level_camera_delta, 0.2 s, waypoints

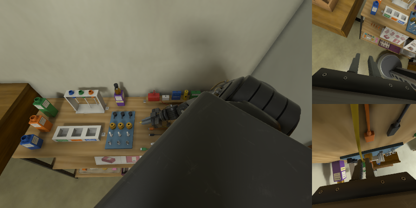R -76 763 432, -86 52 0, 0 -1 -100, 9. L -657 456 -200, -9 87 49, 98 0 19, 25. Base. Head -48 53. Camera 813, 0 80 60, 100 0 0

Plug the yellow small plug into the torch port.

R507444501479518494491 L500500499 B500500500 E500500
